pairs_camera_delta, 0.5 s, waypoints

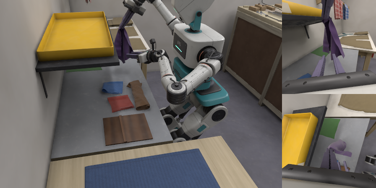R -116 -418 1356, -56 65 51, 80 24 55, 3. L -65 -247 1394, -70 -16 69, 69 -40 61, 30. Base. Camera 756, 1 -83 -56

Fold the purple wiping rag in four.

R: position x=+0 y=+0 z=+0 grip=-3 | base forward=+0 left=+0 turn_left=+0.0
